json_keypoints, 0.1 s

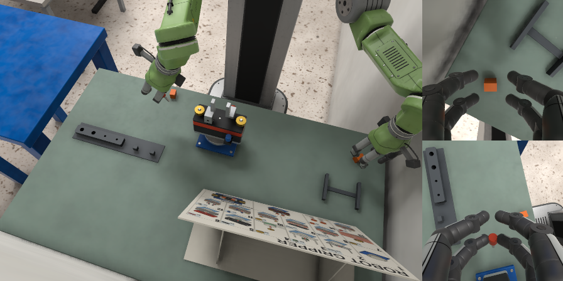R 482 -192 953, -13 -39 -91, -98 18 6, 6, tips 19 -11 147, 18 11 147, -18 12 147, -18 -13 147. L 466 422 864, 0 -1 -100, 54 -84 1, 38, tips 18 27 147, 18 -27 146, -18 -27 147, -18 27 147. Base. Camera 933 111 1603, -46 -15 -88, -30 95 -1
{"right": {"points": [497.5, -144.9, 1062.5, 495.0, -194.3, 952.3, 469.1, -189.5, 953.9], "thumb": [18.7, -11.2, 146.6], "index": [18.4, 11.1, 146.5], "middle": [-18.4, 12.5, 146.8], "ring": [-18.4, -12.6, 146.8]}, "left": {"points": [466.3, 423.5, 983.6, 481.7, 398.3, 863.8, 450.7, 446.7, 863.4], "thumb": [18.1, 26.6, 146.9], "index": [18.4, -26.9, 146.4], "middle": [-18.4, -26.6, 146.7], "ring": [-18.4, 26.9, 146.6]}, "base": [0.0, 0.0, 0.000]}

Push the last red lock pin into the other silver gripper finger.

{"right": {"points": [467.6, -140.8, 1073.2, 456.6, -165.9, 955.7, 433.1, -153.6, 958.3], "thumb": [18.7, -11.3, 146.7], "index": [18.4, 11.3, 146.6], "middle": [-18.4, 1.5, 142.8], "ring": [-18.4, -2.5, 142.9]}, "left": {"points": [465.9, 422.7, 983.9, 481.7, 398.1, 864.1, 450.8, 446.5, 863.8], "thumb": [18.1, 27.1, 146.4], "index": [18.4, -27.2, 146.6], "middle": [-18.4, -26.9, 146.8], "ring": [-18.4, 27.2, 146.7]}, "base": [0.1, -0.1, 0.000]}
